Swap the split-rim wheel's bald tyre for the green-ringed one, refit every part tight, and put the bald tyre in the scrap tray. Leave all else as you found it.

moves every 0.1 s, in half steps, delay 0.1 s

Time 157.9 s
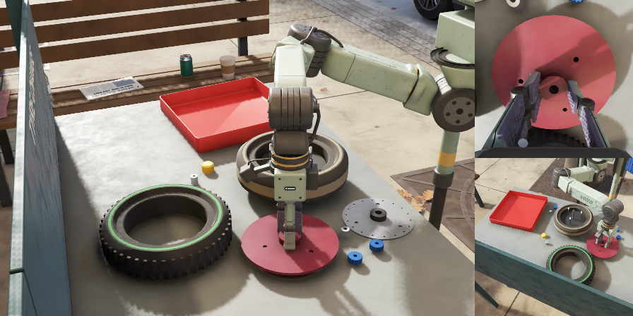C529 R518653457500600500493500400036e532599546

hold
hold
hold
R500490500
R500474500
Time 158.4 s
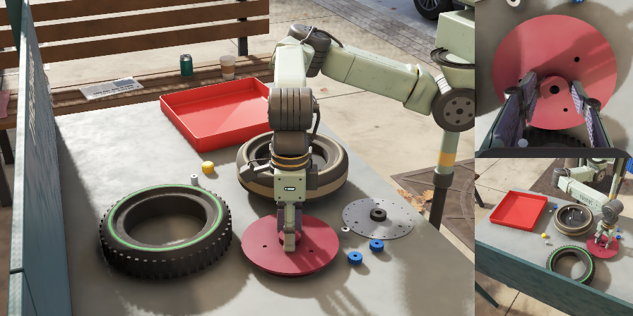C529 R518654457500600500492500400048e532599546

R503446503500496500500
R507418512500488500500
R516404535500470500500
R532408565500446500500
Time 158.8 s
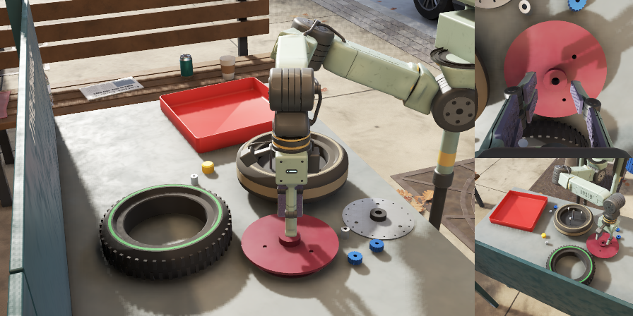C529 R518643458500600500496500400048e534594547

R544436591500426500514
R552468609500410500500e508522598
R557494616502402499500e505544602
R558502619502400499500e520532607
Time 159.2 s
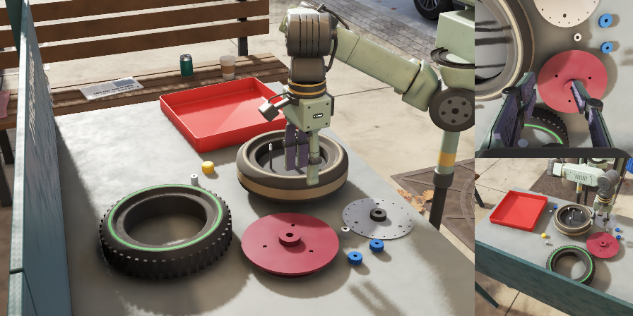C529 R527629476499600499545499411055e537592563

R558502619502400499500e537516612
R558500619502400499500e555506614
R554502609502408499500e560506603
R547502595502418499500e565502591
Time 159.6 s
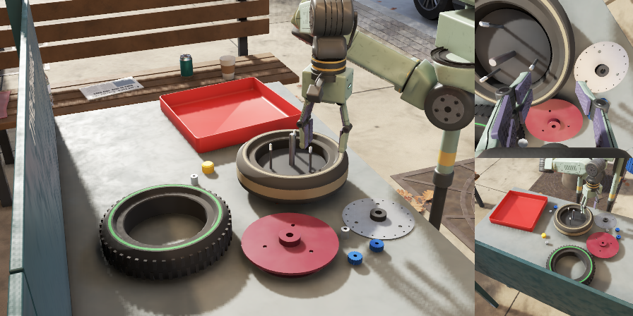C529 R539629501499600499594501465062e544597587

R536504572502436499500e557496571
R523508542502462499500e539496542
R511526521501482496500e519506523
R504552507
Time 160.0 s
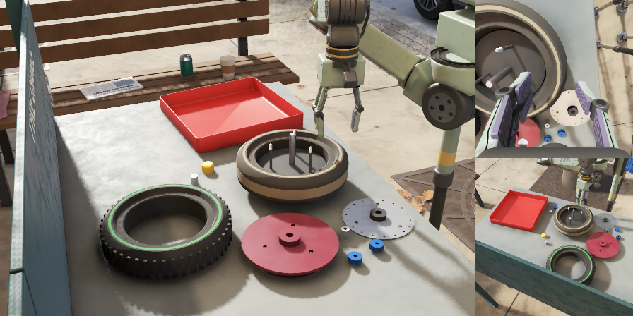C529 R546629516499600499600501508062e556597602

R500566502
R500568500
R500554500
R502536499
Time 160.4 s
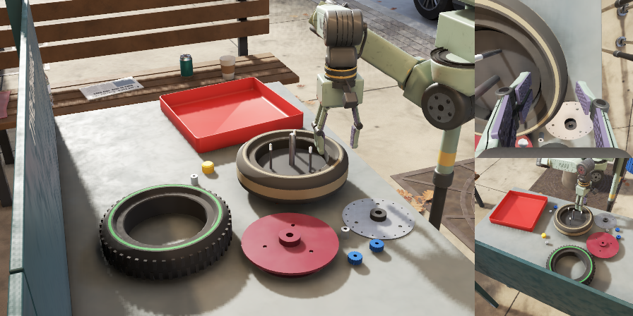C529 R547642517501600500599499512062e556603605

R500520500
hold
hold
hold
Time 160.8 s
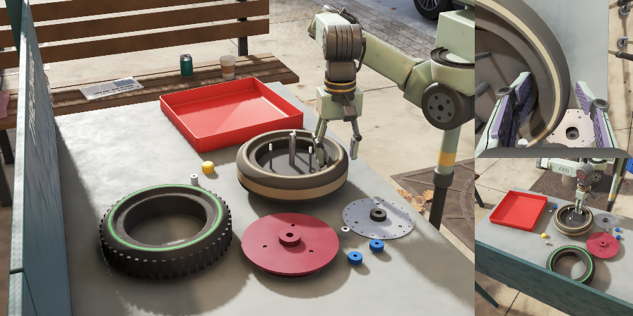C529 R547647517501600500599499512062e555605605

R500500500500500500460
R500500500500500500460
R500500500500500500460
R500500500500500500460
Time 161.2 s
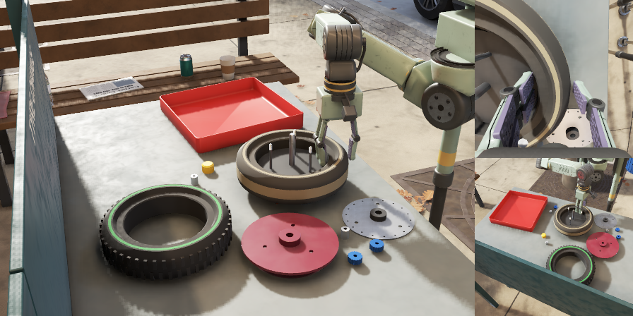C529 R547647517501600500599499512051e555605605

R500500500500500500460
R500500500500500500490
R500500500500500500490
R500500500500500500490
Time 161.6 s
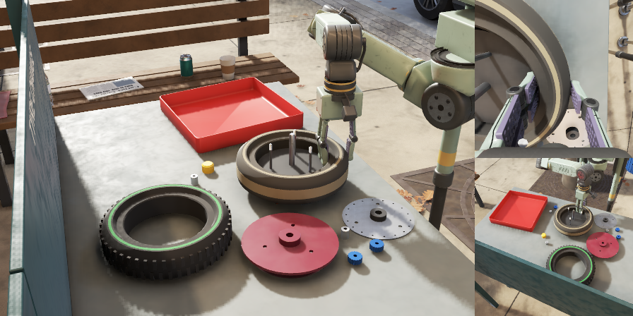C529 R547647517500600500599500512044e555605605

R500498500501500504500
R498494500500500508500
R498484500500500510500
R498472500500500510500
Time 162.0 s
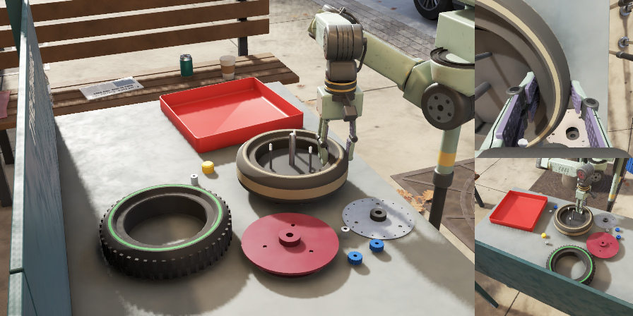C529 R547647517499600500599501512044e556605605

R500462500
R500458500
R500438500
R498414500
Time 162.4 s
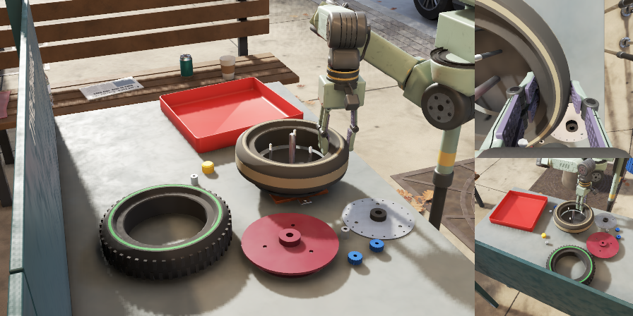C529 R547640517498600500599502512044e556602605

R500398500499500504500
R500392500500500502500
R500410500500500500500
R498438500
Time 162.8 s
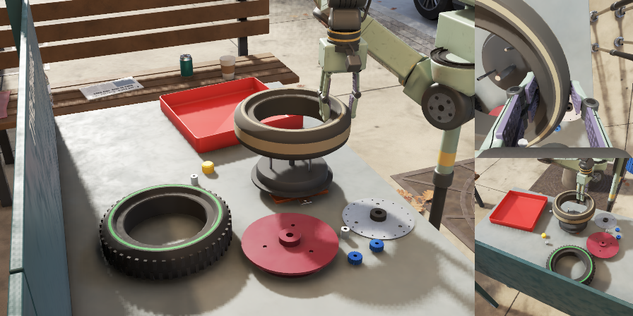C529 R547619517499600500599501512044e558593601

R485468505
R462486514
R435494522
R413498529499502506500e508502510
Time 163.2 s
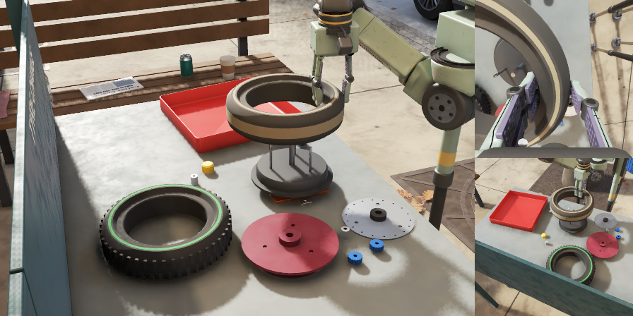C529 R542613519501600500599499512044e557591599

R401498534e518488510
R397494537500504508500e507494504
R395494537500504508500e491504494
R398496533501504506500e484508488
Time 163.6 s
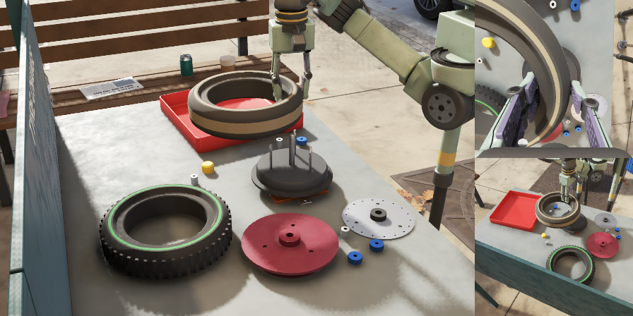C529 R521614526501600500599499511044e557591600

R397496535e481508483
R397494535500502508500e482506481
R397494535500502508500e481502477
R397494535500504508500
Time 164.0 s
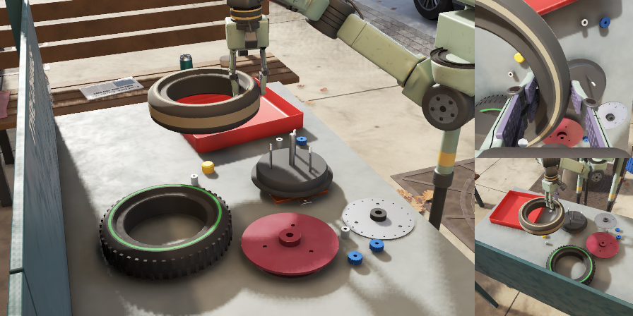C529 R499614534501600500600499510044e552593595

R395496535
R395500535
R398516533501502506500
R398544533
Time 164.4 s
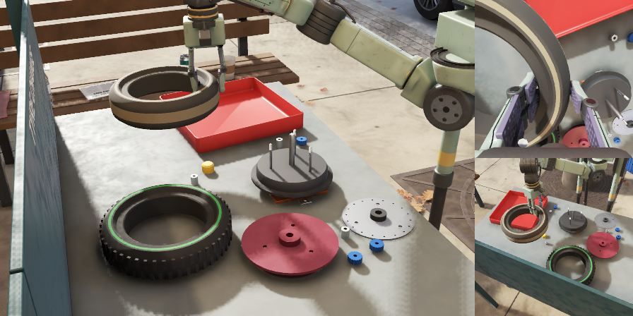C529 R477615542501600499600499508044e546594586

R402570532500502508500
R411592528
R436594520502502509500
R462594512
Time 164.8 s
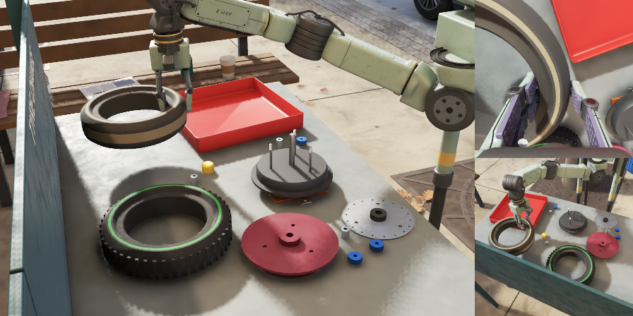C529 R459629547501600499600499507044e538601577

R483578504
R494562501
R499544498499500506500
R500526498499500504500
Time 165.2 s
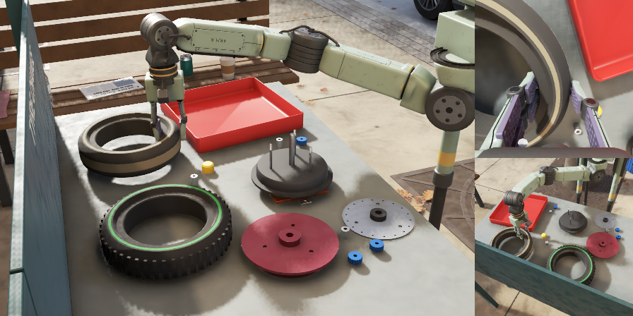C529 R454649549500600500600500506044e536610579

R500510500500500502500
hold
R500498500
hold
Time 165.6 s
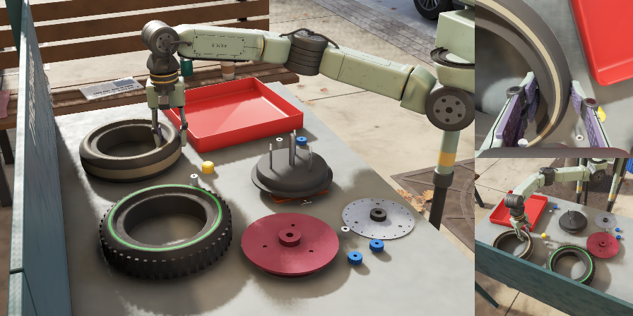C529 R454652549500600500600500506044e536612581

hold
R498502500501500502518
hold
hold
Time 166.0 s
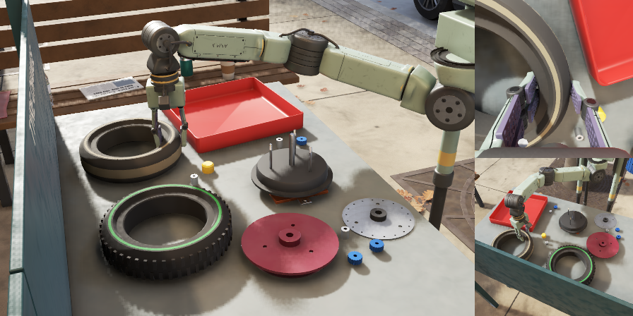C529 R454652549500600500600500506046e536612581

hold
hold
hold
R502492500
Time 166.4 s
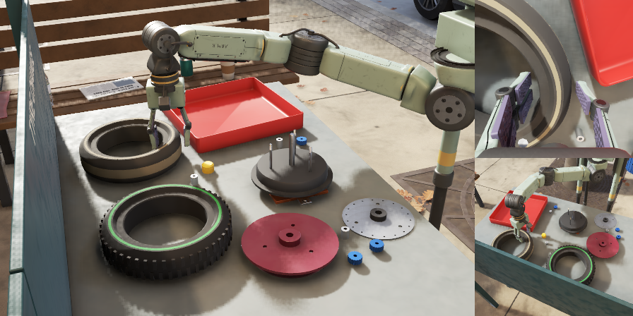C529 R454652549499600500600501506062e536612581

R500476500
R500456500
R500438498
R505442489
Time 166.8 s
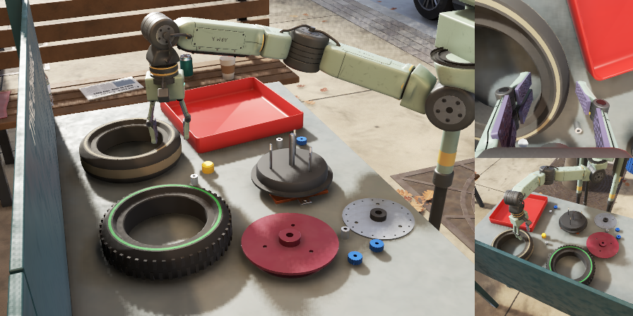C529 R454646549499600500600501506062e536610580

R511464472
R522490443
R532500415500498498500
R541500397e498490483
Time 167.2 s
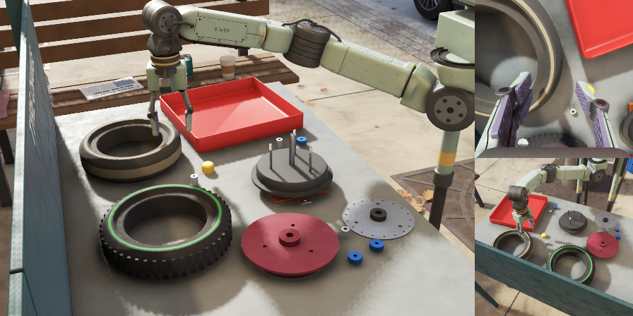C529 R457639540499600500600501506062e536606577

R545498387498496500500e497482479
R545498387e494484472
R546500385e487492460
R544502385500498500500
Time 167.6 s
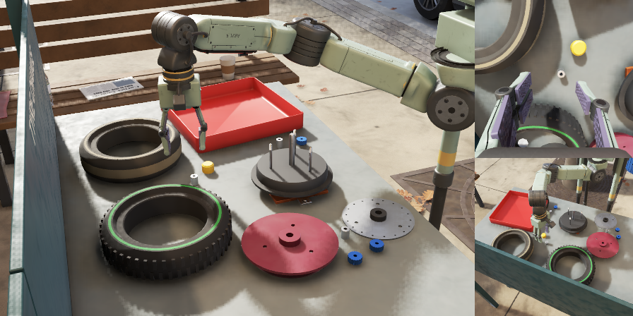C529 R467639517499600500600501509062e535603572

R546500383500496500500
R546500383
R546500385499498498500
R542500393499496498500
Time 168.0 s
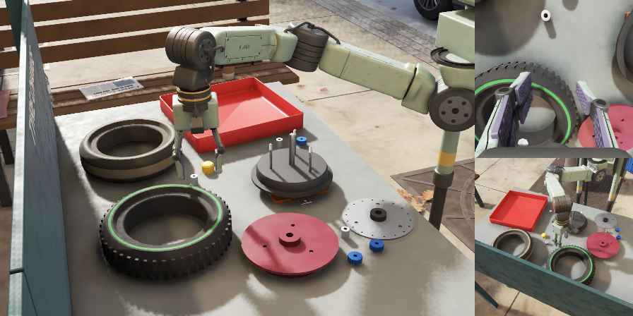C529 R477639491499600500599500510062e533602561

R538500400
R531500421
R521500445500498502500
R511500470
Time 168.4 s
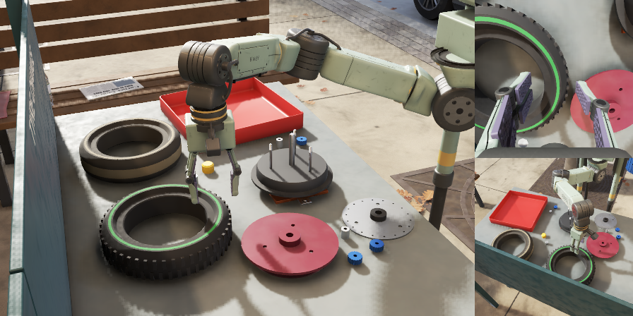C529 R484639474500600500599500512062e531601547

R505500489
R500500498
hold
hold
R500516500
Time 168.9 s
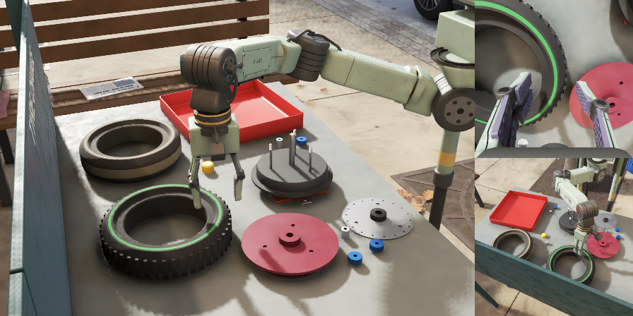C529 R485639470499600500599500513062e531601544

R500532502500502498500
R498548501
R500552500500500500500
R500544500
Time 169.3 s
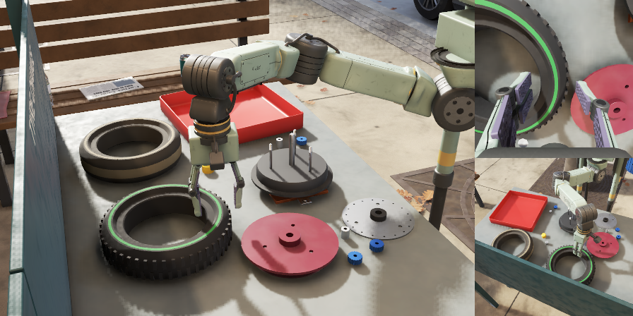C529 R485645470500600500599500512062e530604545

R500528500
R500510500
R500504500
hold
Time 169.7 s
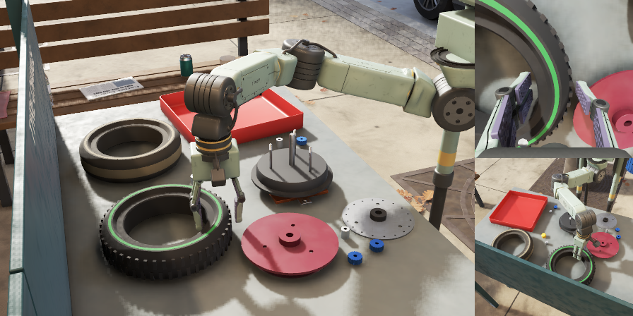C529 R485652470500600500599500512062e529607547

hold
R500500500500500500460
R500500500500500500460
R500500500500500500460
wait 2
R500500500500500500460
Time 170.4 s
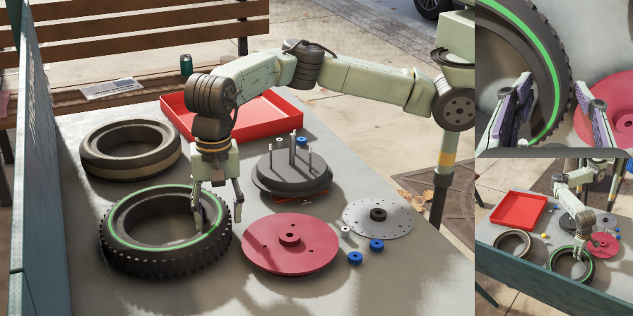C529 R485652470500600500599500512055e529607547

R500500500500500500460
R502500500500500500490
R502500500500500500490
R502500500500500500490
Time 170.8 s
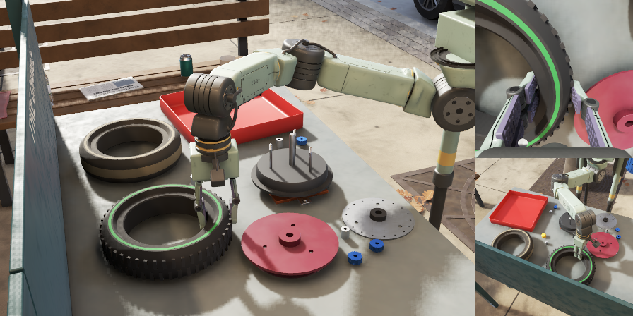C529 R485652470500600500599500512044e529607547

hold
hold
R502490500
R502474500499498504500
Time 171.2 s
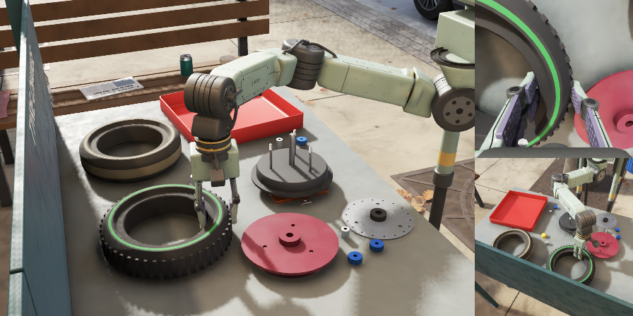C529 R485652470500600500599500512044e529607547

R505442503
R511406507
R529382523
R557374544
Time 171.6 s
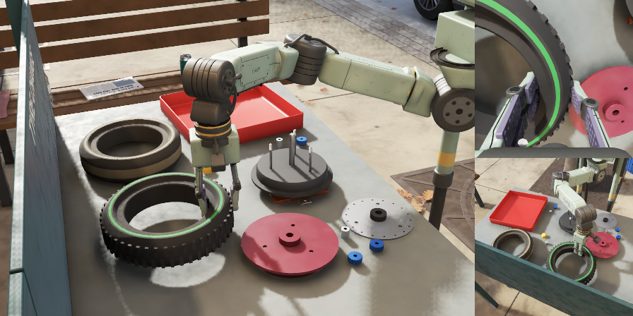C529 R486642471501600500599499512044e531602546

R576380561
R587394566
R591422569
R594456572
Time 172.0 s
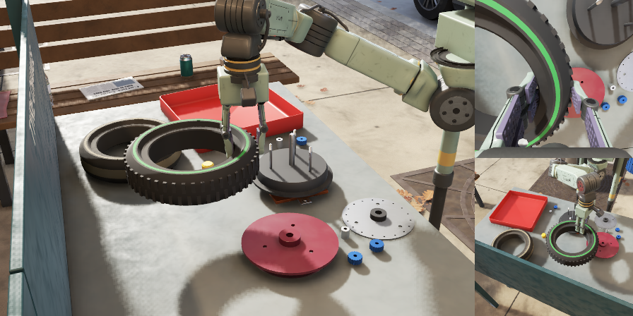C529 R501618482500600500599500512044e537590558

R592484571
R592494571
R594496572
R592496571
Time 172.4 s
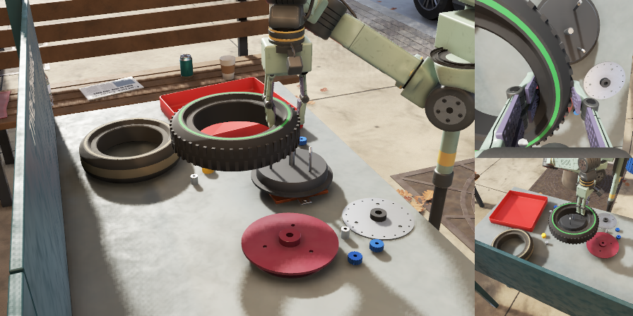C529 R521613497500600500599500512044e545587577

R591496569
R587496566
R575502557
R550512539
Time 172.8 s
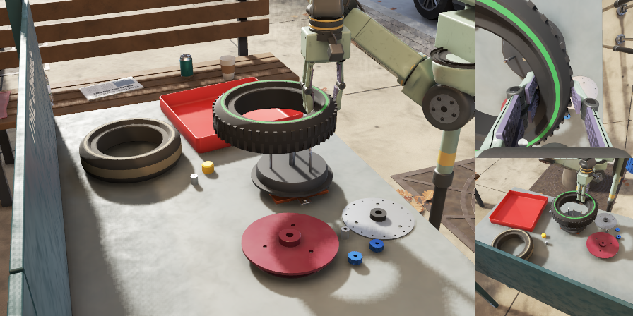C529 R540613511500600500599500512044e553589593

R528516521499500504500
R510508509
hold
R500494500
